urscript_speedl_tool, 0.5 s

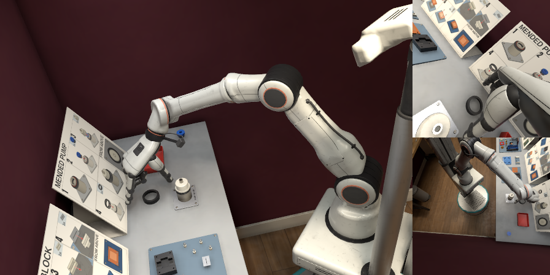R -341 1022 1022, 0 100 1, -85 0 -53, 98, tips 21 -15 175, 22 146 177, 9 62 105, -14 57 94, -30 55 84. Base. Camera 1069, -9 62 78, 99 14 0

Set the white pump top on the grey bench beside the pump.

speedl(in_tool([0.000, -0.001, -0.026, -0.02, 0.12, 0.40]), a=5)
rq_move(116)
set_thumb([0.000, 0.036, 0.003])
set_index([0.000, -0.031, 0.003])
set_middle([0.000, 0.000, 0.000])
set_ring([0.000, 0.000, 0.000])
set_little([0.000, 0.000, 0.000])
set_base([0.000, 0.000, 0.000])
